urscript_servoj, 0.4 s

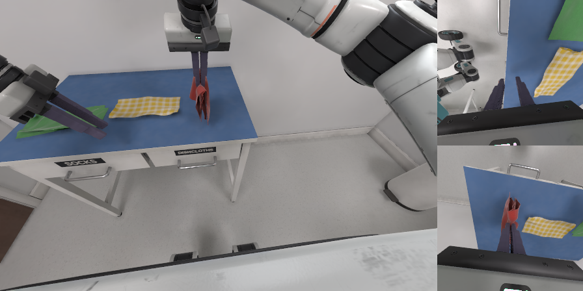R joints 100 10 -76 76 77 -95 63, 574 -6 922, 38 5 -92, -3 100 4, 4. L joints 101 67 -91 96 114 -82 -48, 478 285 851, 10 -41 -91, 97 22 0, 32. Torso joints 186. Base. Head -7 52. Camera 144 -9 1149, 62 -7 -78, -12 -99 0
servoj([1.7488, 0.1785, -1.3340, 1.3291, 1.3454, -1.6655, 1.0964]) # right
rq_move(248) # right
servoj([1.7701, 1.1720, -1.5953, 1.6752, 1.9883, -1.4244, -0.8355]) # left
rq_move(191) # left
set_torso([0.186])
set_base([0.000, 0.000, 0.0000])
set_head([-0.1207, 0.8995])

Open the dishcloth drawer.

servoj([1.7485, 0.1775, -1.3339, 1.3254, 1.3461, -1.6658, 1.0942]) # right
rq_move(247) # right
servoj([1.7697, 1.1704, -1.5956, 1.6728, 1.9887, -1.4251, -0.8363]) # left
set_base([-0.024, 0.000, 0.0002])
set_head([-0.1186, 0.9005])
